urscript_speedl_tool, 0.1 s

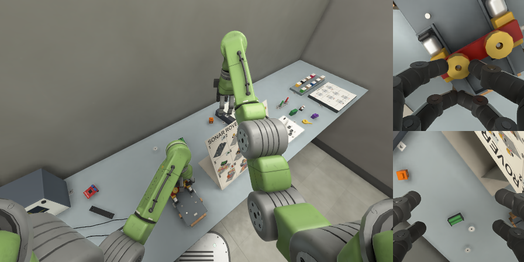R 120 472 513, 0 100 0, 1 0 -100, 74, tips 18 -45 146, 18 45 147, -18 45 147, -18 -45 147. L -62 709 263, 0 100 1, -100 0 -6, 18, tips 19 16 146, 18 -17 146, -18 -5 145, -18 4 145. Base. Head 0 52. Camera 1590, 0 79 62, 100 0 0

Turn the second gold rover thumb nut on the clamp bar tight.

speedl(in_tool([0.000, 0.000, 0.000, 0.00, 0.00, 0.00]), a=5) # right
rq_move(105) # right
set_thumb([0.000, 0.000, 0.000]) # right
set_index([0.000, 0.000, 0.000]) # right
set_middle([0.000, 0.000, 0.000]) # right
set_ring([0.000, 0.000, 0.000]) # right
speedl(in_tool([-0.001, 0.000, 0.014, 0.00, 0.00, 0.00]), a=5) # left
rq_move(250) # left
set_thumb([0.000, 0.000, 0.000]) # left
set_index([0.000, 0.000, 0.000]) # left
set_middle([0.000, 0.000, 0.000]) # left
set_ring([0.000, 0.000, 0.000]) # left
set_base([0.000, 0.000, 0.00])
set_head([0.00, 0.00])
